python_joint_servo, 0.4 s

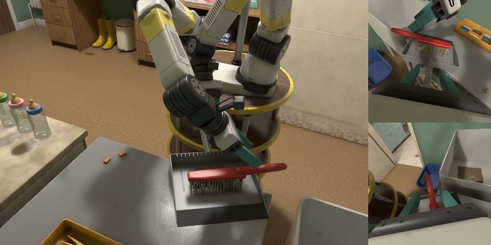R joints -1 56 34 75 10 63 80, 583 215 978, -36 61 -71, 86 51 0, 59. L joints -12 28 30 143 85 -62 153, 482 57 946, 61 36 -71, 51 -86 0, 58. Camera 1152 246 1475, -74 -30 -60, -40 92 4
right.servo_j([-0.025, 0.985, 0.597, 1.312, 0.166, 1.093, 1.402])
right.gripper.move(0.059)
left.servo_j([-0.215, 0.496, 0.529, 2.500, 1.482, -1.085, 2.672])
left.gripper.move(0.058)

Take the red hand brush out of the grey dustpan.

right.servo_j([-0.028, 0.990, 0.597, 1.318, 0.166, 1.083, 1.402])
right.gripper.move(0.050)
left.servo_j([0.015, 0.599, 0.790, 2.498, 1.446, -1.248, 2.658])
left.gripper.move(0.050)
